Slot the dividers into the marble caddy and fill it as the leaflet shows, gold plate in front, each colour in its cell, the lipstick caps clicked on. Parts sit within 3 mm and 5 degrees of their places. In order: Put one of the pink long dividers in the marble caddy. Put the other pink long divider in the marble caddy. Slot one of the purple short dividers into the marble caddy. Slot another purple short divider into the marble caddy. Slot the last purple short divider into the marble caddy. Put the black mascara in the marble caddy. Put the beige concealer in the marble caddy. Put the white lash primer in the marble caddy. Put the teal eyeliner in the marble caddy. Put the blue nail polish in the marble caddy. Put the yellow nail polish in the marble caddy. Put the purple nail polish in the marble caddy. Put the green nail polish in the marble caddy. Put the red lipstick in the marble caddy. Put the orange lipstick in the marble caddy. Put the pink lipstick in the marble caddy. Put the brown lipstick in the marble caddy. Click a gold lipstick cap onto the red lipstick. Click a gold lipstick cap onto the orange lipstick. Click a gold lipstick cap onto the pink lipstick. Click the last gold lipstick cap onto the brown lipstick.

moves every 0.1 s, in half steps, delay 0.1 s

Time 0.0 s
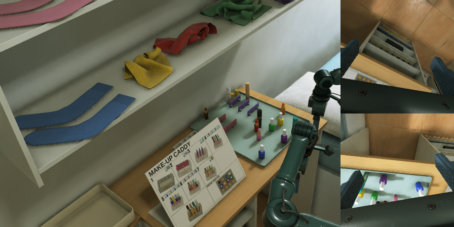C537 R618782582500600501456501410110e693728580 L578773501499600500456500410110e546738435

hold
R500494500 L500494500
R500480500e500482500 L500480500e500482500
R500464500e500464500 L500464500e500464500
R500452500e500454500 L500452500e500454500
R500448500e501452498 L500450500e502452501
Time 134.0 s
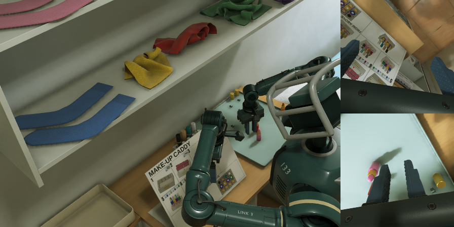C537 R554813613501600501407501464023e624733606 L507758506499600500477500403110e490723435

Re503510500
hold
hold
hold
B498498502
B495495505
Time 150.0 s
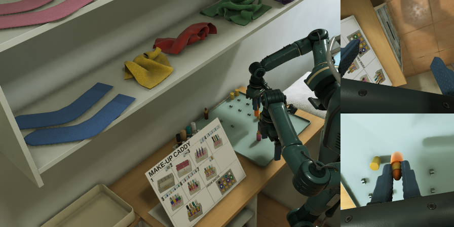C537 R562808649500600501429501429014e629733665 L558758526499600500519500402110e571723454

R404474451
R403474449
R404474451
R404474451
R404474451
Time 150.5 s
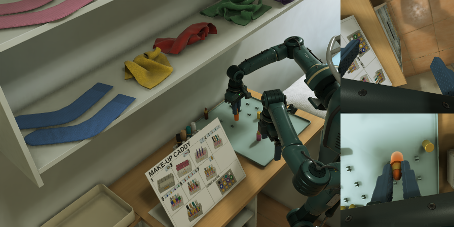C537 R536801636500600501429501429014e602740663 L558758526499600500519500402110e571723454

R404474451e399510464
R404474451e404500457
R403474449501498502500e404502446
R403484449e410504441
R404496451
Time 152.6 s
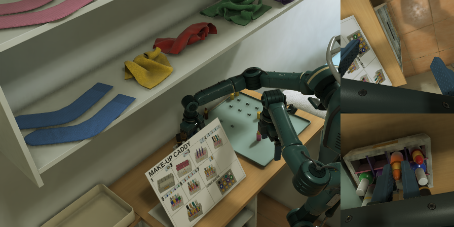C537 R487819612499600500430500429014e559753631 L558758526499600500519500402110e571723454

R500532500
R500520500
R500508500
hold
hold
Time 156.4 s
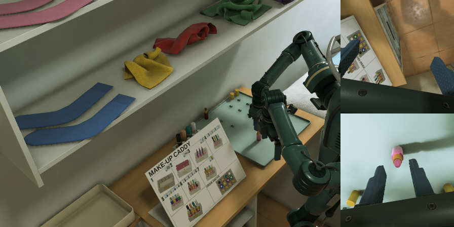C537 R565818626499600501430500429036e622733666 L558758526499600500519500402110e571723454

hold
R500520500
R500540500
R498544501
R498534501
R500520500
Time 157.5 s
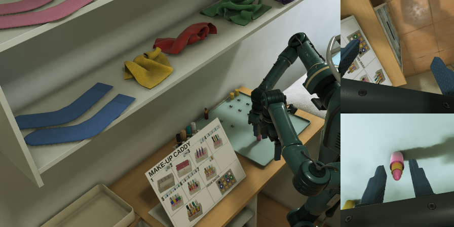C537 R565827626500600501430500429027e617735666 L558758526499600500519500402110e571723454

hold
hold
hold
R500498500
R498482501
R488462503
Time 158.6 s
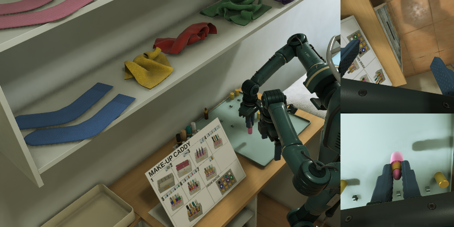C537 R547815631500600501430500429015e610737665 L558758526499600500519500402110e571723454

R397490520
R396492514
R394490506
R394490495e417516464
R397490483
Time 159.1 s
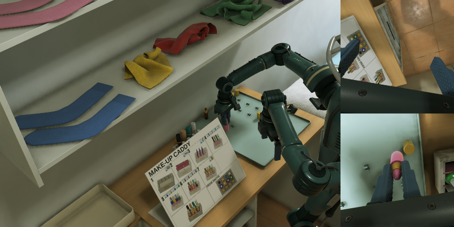C537 R519813634500600500430501429015e589744658 L558758526499600500519500402110e571723454

R404488466
R412492449
R421500440
R430508440
R453518458
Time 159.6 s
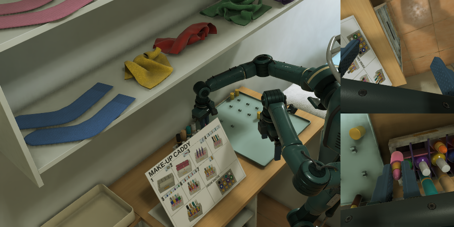C537 R498811622500600501430501429015e568748642 L558758526499600500519500402110e571723454

R475524476
R492518493
hold
R500502500
hold
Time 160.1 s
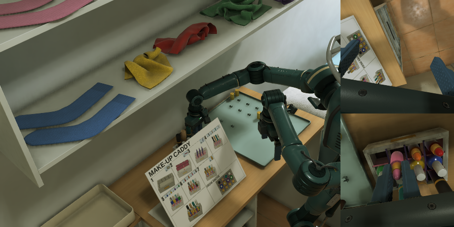C537 R493815618499600501430500429015e565750639 L558758526499600500519500402110e571723454

hold
R500506500
R500514500
R500520500
R501524502
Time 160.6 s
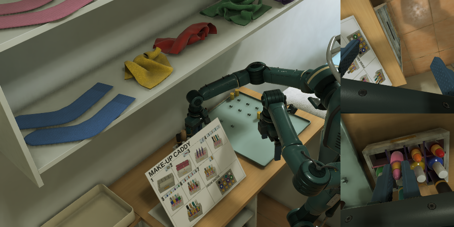C537 R493817618500600501430501429015e565751638 L558758526499600500519500402110e571723454

R500530500
R500536500
R500530500
R498520501
R500510500
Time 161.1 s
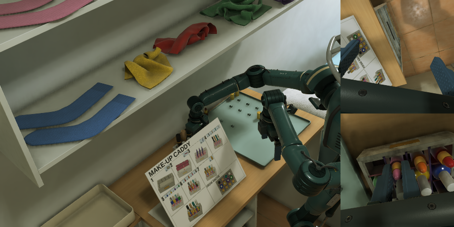C537 R493825618500600501430501429015e564754637 L558758526499600500519500402110e571723454

hold
hold
R500502500498500501510
R500502500498500501508
hold
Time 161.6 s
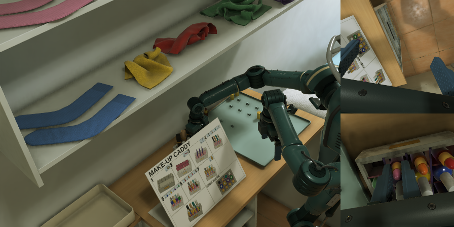C537 R493825618499600501430500429023e564754637 L558758526499600500519500402110e571723454

R500500500
R500496500
R500480500
R500456500e499478507
R501426502e502464513
R501406502
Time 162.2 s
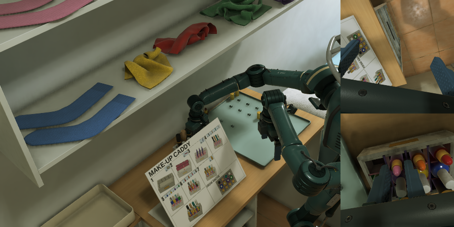C537 R493819618499600501430500429023e565750639 L558758526499600500519500402110e571723454

R502396508
R503396516
R508406540502500499500
R513422565504500503513
R518454589507500506500
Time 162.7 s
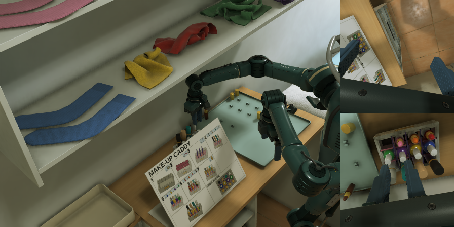C537 R495793624499600501430500429023e569741644 L558758526499600500519500402110e571723454

R519486601511500508500
R519512606511500510500
R519526606511500510500e551498538
R519534606512500512500
R519540601510500513500
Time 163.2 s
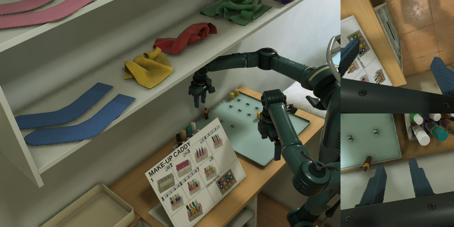C537 R500792651490599511430501429036e581741654 L558758526499600500519500402110e571723454

R519552595510500511500
R515562588509500509500
R513574569
R511580550503502501500
R506568526
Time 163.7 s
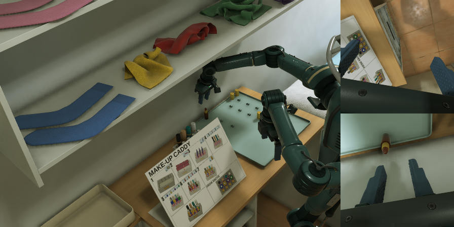C537 R504809674483597517430500429036e587744657 L558758526499600500519500402110e571723454

R502548510501500502500
R502524504
hold
hold
hold
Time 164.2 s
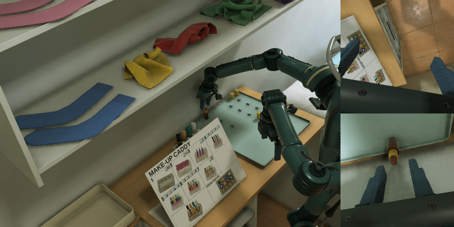C537 R505817676482597518430500429036e587746657 L558758526499600500519500402110e571723454

R502510504
R503522507
R503532505
R501536502
R500530500
R500522500
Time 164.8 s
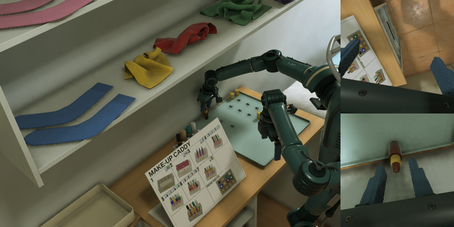C537 R506824677483597518430500429036e585748656 L558758526499600500519500402110e571723454

hold
hold
R500500500
R500500500500500500464
hold
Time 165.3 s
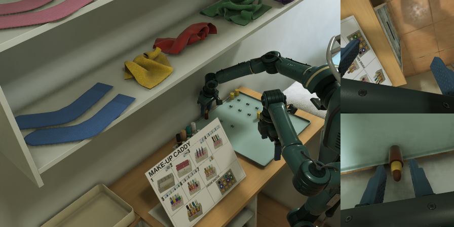C537 R506826677482597518430500429031e585749655 L558758526499600500519500402110e571723454

hold
hold
hold
hold
R501490497
R499472494
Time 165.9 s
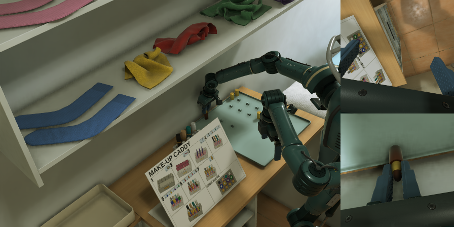C537 R506826677482597518430500429014e585749656 L558758526499600500519500402110e571723454

R497454475500498500500
R495446447500492500500
R490448423500486500500e503478505
R488452410499482498500
R490456405499480498500
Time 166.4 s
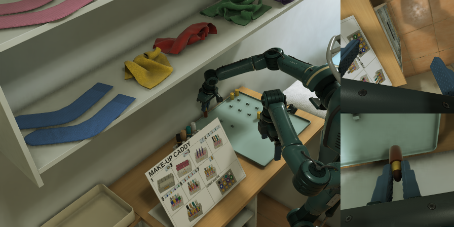C537 R503813662481597516437500423014e587744657 L558758526499600500519500402110e571723454

R489460403499478498500
R487460402500478500500
R489460401500478500500
R489470403500480500500
R491488411500482500500
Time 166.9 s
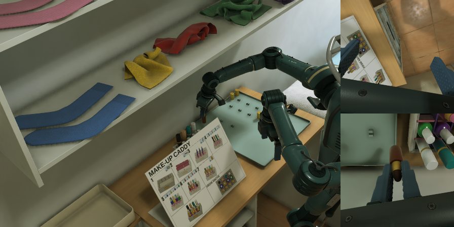C537 R501803638478597513452501413014e583743655 L558758526499600500519500402110e571723454

R492516426499486498500
R494548450
R497562475
R498552492
R499532498e496500497
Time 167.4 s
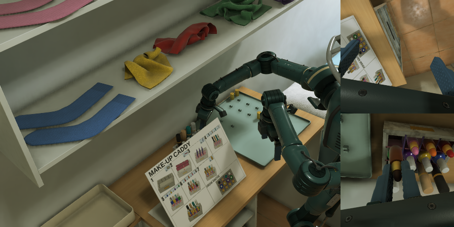C537 R499812624478597511459501409014e577747651 L558758526499600500519500402110e571723454

R500514500e500496500
hold
hold
hold
hold
R500506500
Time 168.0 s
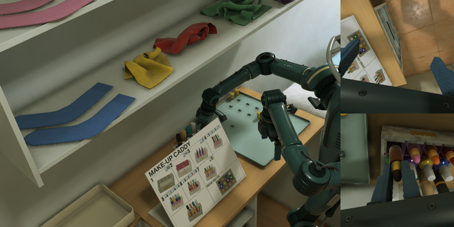C537 R499814624478597511459501409014e577746651 L558758526499600500519500402110e571723454

R500514500498500501500
R500522500
R500524500
R500530500
R500536500
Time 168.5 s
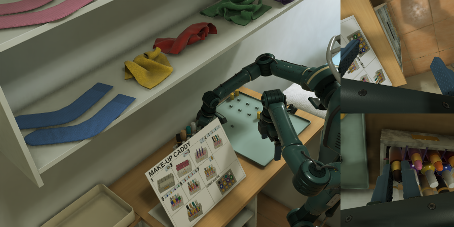C537 R499820624478597510459500409014e577748650 L558758526499600500519500402110e571723454

R500532500
R499520498
hold
hold
R501500502
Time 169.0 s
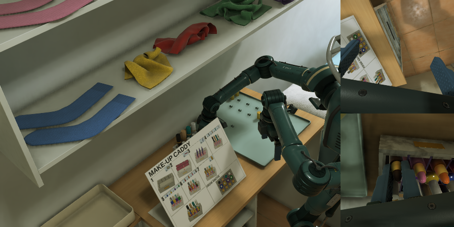C537 R499825624478597510459500409014e576750649 L558758526499600500519500402110e571723454

hold
R500500500
hold
R500500500500500500510
R500500500500500500509
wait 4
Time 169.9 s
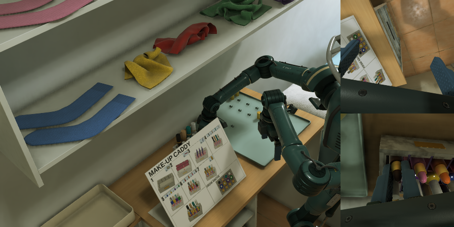C537 R499825624478597510459500409022e576750649 L558758526499600500519500402110e571723454

hold
hold
R500490500
R500470500
R503456501
R507456501
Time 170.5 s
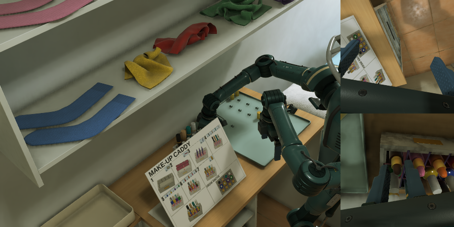C537 R499818624478597510459500409023e577748650 L558758526499600500519500402110e571723454

R520468504498496496500
R544490508498488490500
R561508511497482484517
R568520512494478478500
R567524510492474475500
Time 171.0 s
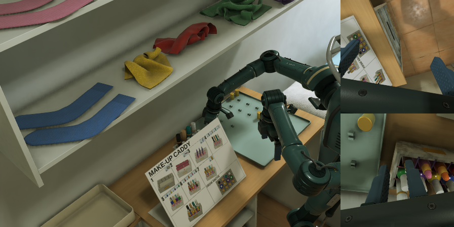C537 R513818627489599504472501404039e584746655 L558758526499600500519500402110e571723454

R565528511493474477500
R555530509496480482500
R539532508
R520524506
R508512503
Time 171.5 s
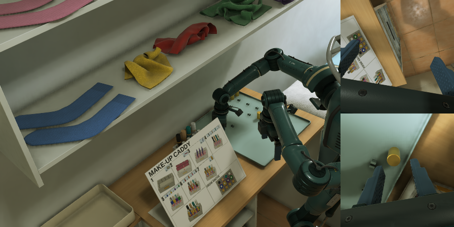C537 R523825629499600501483501401040e588746658 L558758526499600500519500402110e571723454

hold
hold
hold
R501516502499500498500
R502532504
R502538504
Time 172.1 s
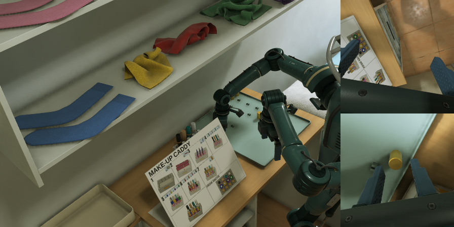C537 R524828629500600501483501401040e588747657 L558758526499600500519500402110e571723454

R501530502e491502495
R500516500
hold
hold
R500500500500500500460
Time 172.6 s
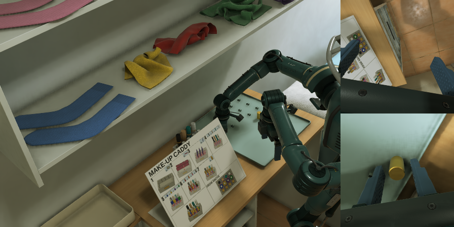C537 R524833629500600501483501401040e587748656 L558758526499600500519500402110e571723454

hold
hold
hold
hold
hold
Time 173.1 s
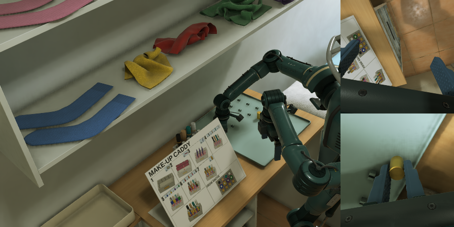C537 R524833629500600501483501401021e587748656 L558758526499600500519500402110e571723454

R500498500
R500482500
R498462501
R493438499
R481420498
R463418497500498500500
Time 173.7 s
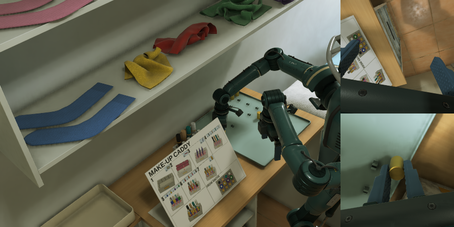C537 R522820629500600501483501401021e588745657 L558758526499600500519500402110e571723454

R442428494500496500500
R421454491500496500500
R408476484500496500500
R405488472502494499500e419506437
R410492459503494501500e420502429
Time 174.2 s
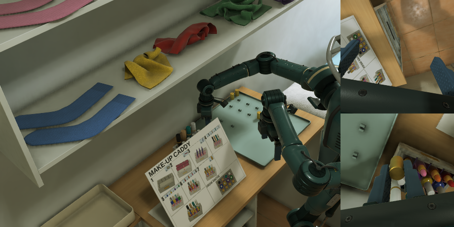C537 R501809626501600500487500401021e572746647 L558758526499600500519500402110e571722454

R420492443501494502500e427502426
R430494431501494502500e435500424
R439502427
R449512434501496502500
R465520455
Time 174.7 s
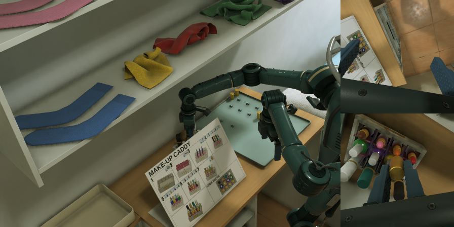C537 R483809609500600501492501400021e556747627 L558758526499600500519500402110e571723454

R482524475
R494518492
hold
R500500500
hold
R500502500
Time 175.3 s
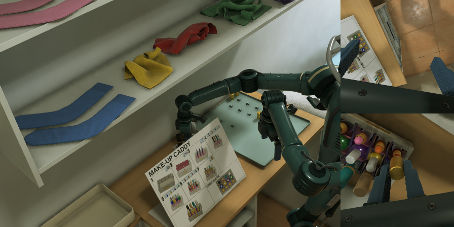C537 R481812605500600501492501400021e554748622 L558758526499600500519500402110e571723454

R500510500
R500520500
R500524500
R500522500
R500520500
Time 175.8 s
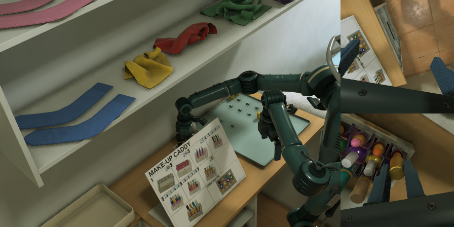C537 R481817605500600501492501400021e553750621 L558758526499600500519500402110e571723454

R500518500
R499510498
hold
R500500500
hold
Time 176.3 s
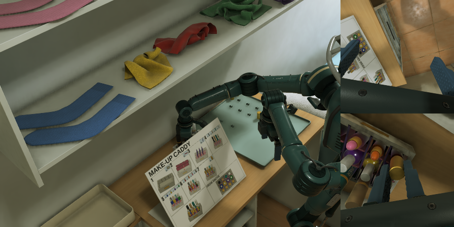C537 R481819605500600501492501400021e553752621 L558758526499600500519500402110e571723454

hold
hold
R500508500
R500514500
R500518500
R498516501
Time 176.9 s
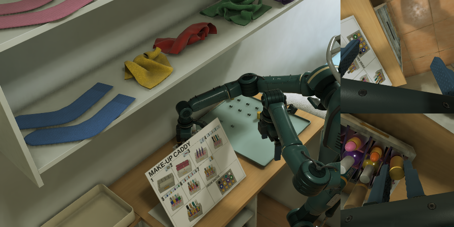C537 R481821605500600501492501400021e553753620 L558758526499600500519500402110e571723454

R500520500
R500526500
R501526502
R500524500
R500516500
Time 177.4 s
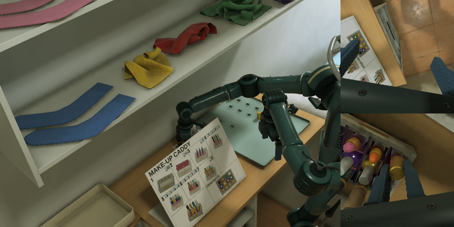C537 R481821605499600501492501400021e553753619 L558757526499600500519500402110e571723454

R500508500
R500500500
R500494500
R500490500
R500486500
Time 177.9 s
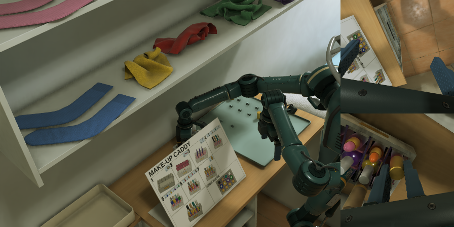C537 R481820605500600501492501400021e553753620 L558758526499600500519500402110e571723454

hold
hold
hold
R501504502
R501508502
R500510500499500503500
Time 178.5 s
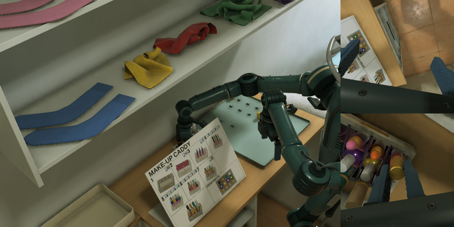C537 R481820606500600501492501400021e553752620 L558758526499600500519500402110e571723454

R502510499
hold
hold
hold
R499500498500500500510
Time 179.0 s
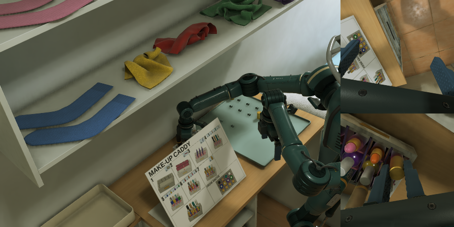C537 R481821606499600501492500400021e554753621 L558758526499600500519500402110e571723454

R499500498500500500509
hold
hold
R500490500
R500470500
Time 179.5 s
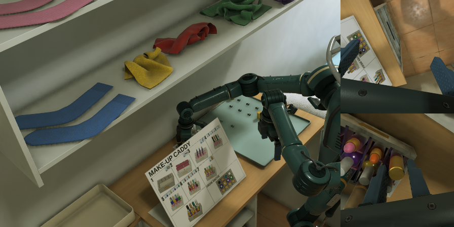C537 R481820605499600501492500400030e554753621 L558758526499600500519500402110e571723454

R506456508
R522458523e514476540
R540470543500500500510e533476564
R560484562
R574496576499498498500
